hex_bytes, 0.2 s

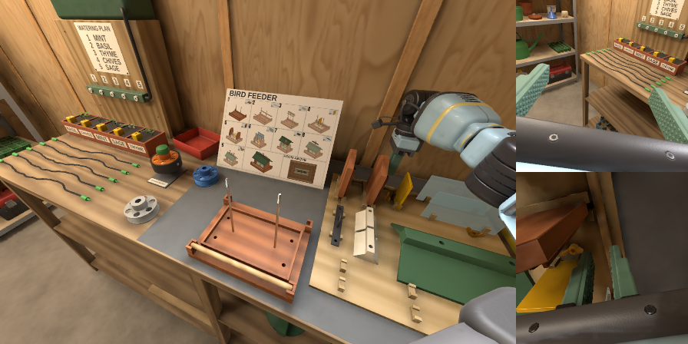R 433 395 519, -6 99 -12, 39 13 91, 19. L -584 140 -71, -45 9 89, 88 16 44, 110. Base. Head -16 38. Camera 483, 0 62 79, 100 0 0

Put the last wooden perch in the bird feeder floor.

80282B8DA82680E7FED44800800800800800800000800800800800800
